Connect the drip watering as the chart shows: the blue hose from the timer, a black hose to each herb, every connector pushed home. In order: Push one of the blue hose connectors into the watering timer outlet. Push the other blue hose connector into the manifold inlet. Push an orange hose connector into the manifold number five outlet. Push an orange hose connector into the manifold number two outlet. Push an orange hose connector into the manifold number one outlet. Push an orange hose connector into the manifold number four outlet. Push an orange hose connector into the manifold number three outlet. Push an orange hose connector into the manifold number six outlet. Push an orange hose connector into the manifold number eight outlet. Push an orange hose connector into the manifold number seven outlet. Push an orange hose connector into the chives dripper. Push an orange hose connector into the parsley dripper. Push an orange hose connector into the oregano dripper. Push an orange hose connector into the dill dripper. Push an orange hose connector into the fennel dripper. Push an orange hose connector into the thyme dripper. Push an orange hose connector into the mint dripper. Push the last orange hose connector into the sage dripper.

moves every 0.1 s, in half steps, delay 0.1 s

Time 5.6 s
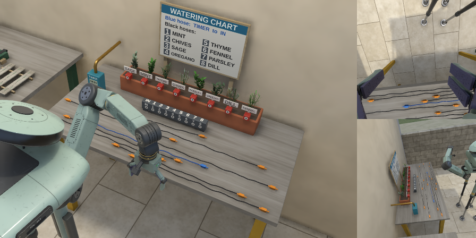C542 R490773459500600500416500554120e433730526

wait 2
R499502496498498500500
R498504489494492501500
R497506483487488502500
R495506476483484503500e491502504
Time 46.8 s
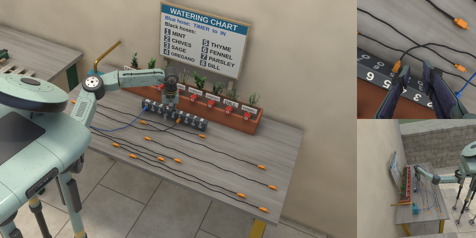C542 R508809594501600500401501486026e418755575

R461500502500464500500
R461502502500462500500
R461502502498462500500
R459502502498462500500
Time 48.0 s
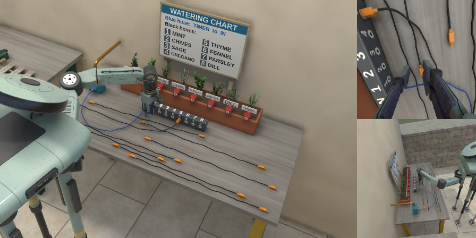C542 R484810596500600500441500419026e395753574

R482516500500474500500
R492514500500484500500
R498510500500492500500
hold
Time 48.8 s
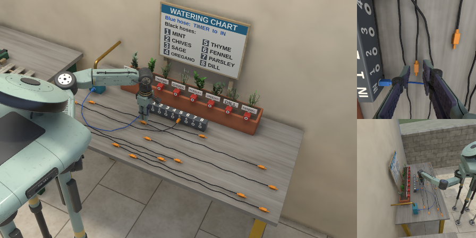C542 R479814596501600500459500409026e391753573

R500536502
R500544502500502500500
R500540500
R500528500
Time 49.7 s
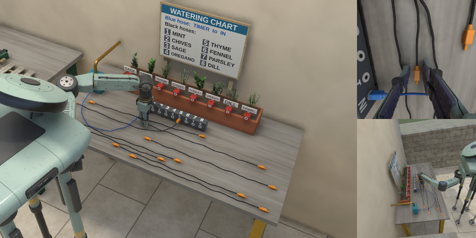C542 R479824596500600500457500410026e391758575

hold
hold
hold
hold
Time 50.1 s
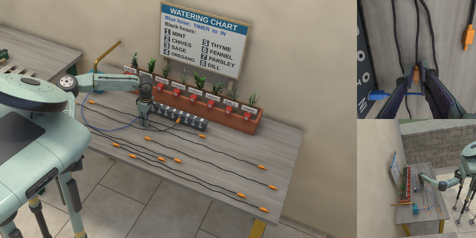C542 R479824596500600500457500410014e391758575

hold
hold
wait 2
R499484496
R497466493e498476491
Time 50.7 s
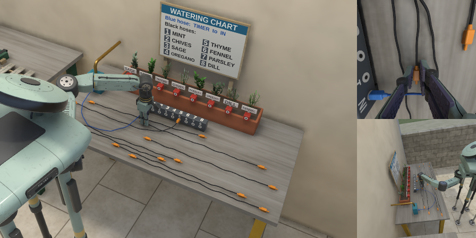C542 R479824596500600500457500410013e391758575

R500448488500506500500
R505440485500514500500
R510456492500524502500
R512476500500534502500
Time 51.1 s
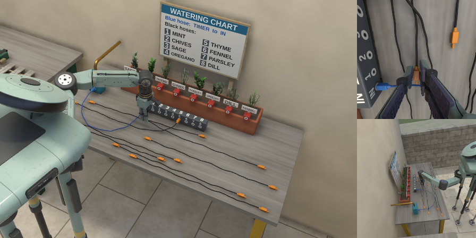C542 R479814594500600500453500412013e391753573

R513490505498540500500
R515494507500540500500e513506505
R515498507500540500500e515506505
R517498507500540500500e517506506
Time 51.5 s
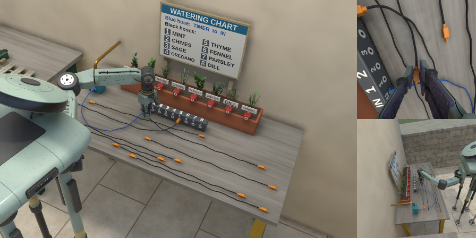C542 R482811595500600500431500427013e394754574

R515500507500540500500
R515500509500540500500
R516502509500540500500
R516502509500540500500
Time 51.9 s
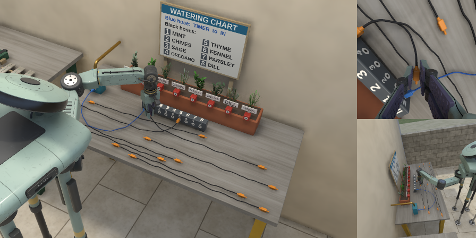C542 R485811596499600500413499451013e398756576

R515504507500540498500
R515504509500540498500e514508503
R512506511502538500500e514502501
R513508509502538500500
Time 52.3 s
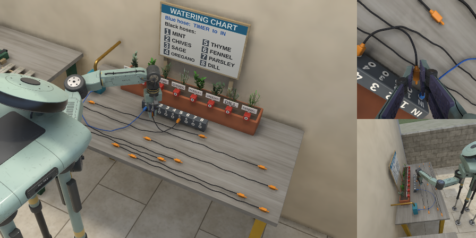C542 R489811599500600500402500481013e402759577

R511510508500540500500
R508512510500540500500
R506514509500540500500
R505516507500540500500
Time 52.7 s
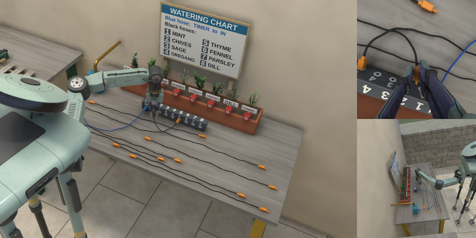C542 R491813600500600500400500507013e404761577

R503516507500538500500e504510503
R503514507500536500500e504508503
R504512509500526500500e506506501
R506510511500516500500
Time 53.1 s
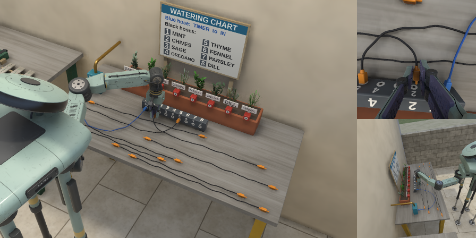C542 R492817602500600500407500537013e405764578

hold
hold
hold
hold
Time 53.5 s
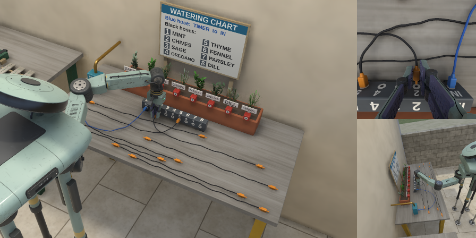C542 R492818603500600500409500541013e406765578

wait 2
R502500502
R503502507500502498500
R504502511
R505500513
